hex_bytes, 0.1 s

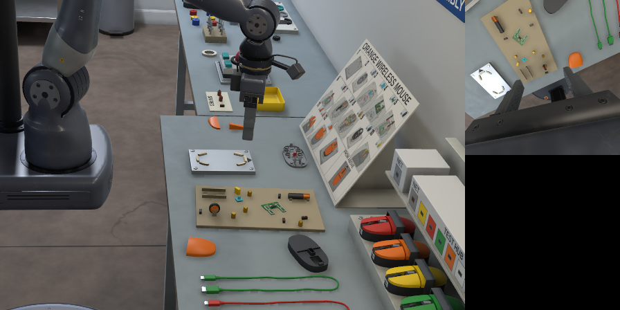R 86 662 1397, 0 100 -1, -8 -1 -100, 73. Base. Camera 1697, 4 46 88, 100 -8 0

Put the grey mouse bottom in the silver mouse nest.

83C6DE86A7FE81990DB2D800800800
